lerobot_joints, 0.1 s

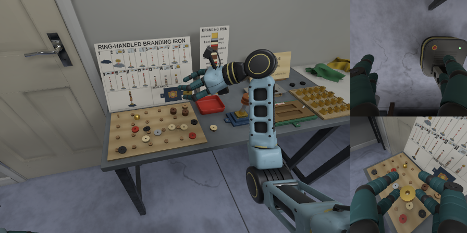R joints 35 11 4 110 57 -99 61, 551 -143 999, 48 69 -54, 82 -57 0, 32, tips 19 -24 131, 19 24 131, -19 19 132, -19 -23 132. L joints 85 114 -105 143 -105 76 -59, 251 370 788, 0 0 -100, 0 -100 0, 112, tips 19 66 131, 19 -66 131, -19 -66 131, -19 66 131. Torso joints 600. Base. Head -12 45. Camera 132 -15 1302, 69 -15 -71, -21 -98 0
{"right_j1.pos": 34.9, "right_j2.pos": 11.3, "right_j3.pos": 4.1, "right_j4.pos": 109.9, "right_j5.pos": 56.6, "right_j6.pos": -99.5, "right_j7.pos": 61.4, "right_grip.pos": 29, "right_thumb_x.pos": 18.6, "right_thumb_y.pos": -24.0, "right_thumb_z.pos": 131.0, "right_index_x.pos": 18.6, "right_index_y.pos": 24.0, "right_index_z.pos": 131.2, "right_middle_x.pos": -18.6, "right_middle_y.pos": 19.1, "right_middle_z.pos": 132.1, "right_ring_x.pos": -18.6, "right_ring_y.pos": -22.9, "right_ring_z.pos": 132.4, "left_j1.pos": 84.6, "left_j2.pos": 113.9, "left_j3.pos": -105.3, "left_j4.pos": 143.5, "left_j5.pos": -105.1, "left_j6.pos": 76.3, "left_j7.pos": -58.9, "left_grip.pos": 100, "left_thumb_x.pos": 18.6, "left_thumb_y.pos": 66.1, "left_thumb_z.pos": 131.0, "left_index_x.pos": 18.6, "left_index_y.pos": -66.1, "left_index_z.pos": 131.0, "left_middle_x.pos": -18.6, "left_middle_y.pos": -66.1, "left_middle_z.pos": 131.0, "left_ring_x.pos": -18.6, "left_ring_y.pos": 66.1, "left_ring_z.pos": 131.0, "t1.pos": 599.7, "forward.pos": 0.0, "left.pos": 0.0, "turn_left.pos": 0.0, "pan.pos": -11.9, "tilt.pos": 44.9}

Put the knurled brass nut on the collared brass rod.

{"right_j1.pos": 41.5, "right_j2.pos": 22.6, "right_j3.pos": 6.7, "right_j4.pos": 100.5, "right_j5.pos": 70.5, "right_j6.pos": -101.8, "right_j7.pos": 57.2, "right_grip.pos": 29, "right_thumb_x.pos": 18.6, "right_thumb_y.pos": -24.1, "right_thumb_z.pos": 131.0, "right_index_x.pos": 18.6, "right_index_y.pos": 24.0, "right_index_z.pos": 131.2, "right_middle_x.pos": -18.6, "right_middle_y.pos": 14.6, "right_middle_z.pos": 131.0, "right_ring_x.pos": -22.6, "right_ring_y.pos": -19.0, "right_ring_z.pos": 131.5, "left_j1.pos": 84.6, "left_j2.pos": 113.9, "left_j3.pos": -105.3, "left_j4.pos": 143.5, "left_j5.pos": -105.1, "left_j6.pos": 76.3, "left_j7.pos": -58.9, "left_grip.pos": 100, "left_thumb_x.pos": 18.6, "left_thumb_y.pos": 66.1, "left_thumb_z.pos": 131.0, "left_index_x.pos": 18.6, "left_index_y.pos": -66.1, "left_index_z.pos": 131.0, "left_middle_x.pos": -18.6, "left_middle_y.pos": -66.1, "left_middle_z.pos": 131.0, "left_ring_x.pos": -18.6, "left_ring_y.pos": 66.1, "left_ring_z.pos": 131.0, "t1.pos": 599.6, "forward.pos": 0.0, "left.pos": 0.0, "turn_left.pos": 0.0, "pan.pos": -11.9, "tilt.pos": 44.9}
